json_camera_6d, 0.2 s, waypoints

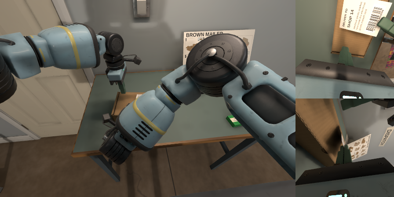R -23 30 506, 30 -50 81, 1 -85 -52, 0. L -112 -36 556, 8 73 68, -4 69 -73, 0. Base. Head -6 47. Camera 503, 0 -68 -73
{"right": {"position": [-0.023, 0.030, 0.506], "rotation": [-0.954, -0.164, 0.251, 0.009, -0.852, -0.524], "gripper": 0.000}, "left": {"position": [-0.112, -0.036, 0.556], "rotation": [0.996, -0.031, -0.080, -0.037, 0.686, -0.726], "gripper": 0.000}, "base": [0.000, 0.000, 0.000], "head": [-0.108, 0.820]}

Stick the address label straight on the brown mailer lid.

{"right": {"position": [-0.024, 0.042, 0.518], "rotation": [-0.954, -0.161, 0.253, 0.008, -0.856, -0.516], "gripper": 0.000}, "left": {"position": [-0.067, -0.038, 0.562], "rotation": [0.998, -0.008, -0.055, -0.035, 0.686, -0.727], "gripper": 0.000}, "base": [0.000, 0.000, 0.000], "head": [-0.107, 0.820]}
